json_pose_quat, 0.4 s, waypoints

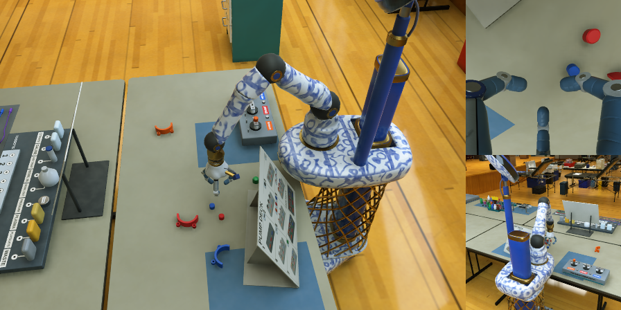R 487 124 869, -1 0 -100, 94 33 -1, 49, tips 0 -33 134, 29 16 134, -28 16 134. Base. Camera 533 1178 2166, -7 -68 -73, -99 12 -1
{"arm": {"position": [0.487, 0.124, 0.869], "rotation": [0.006, -0.579, -0.815, 0.002], "gripper": 0.049, "thumb": [0.000, -0.033, 0.134], "index": [0.029, 0.016, 0.134], "middle": [-0.028, 0.016, 0.134]}, "base": [0.000, 0.000, 0.000]}

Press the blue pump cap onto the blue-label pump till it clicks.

{"arm": {"position": [0.519, 0.176, 0.842], "rotation": [0.001, -0.611, -0.791, -0.005], "index": [0.028, 0.017, 0.134], "middle": [-0.029, 0.016, 0.134]}}
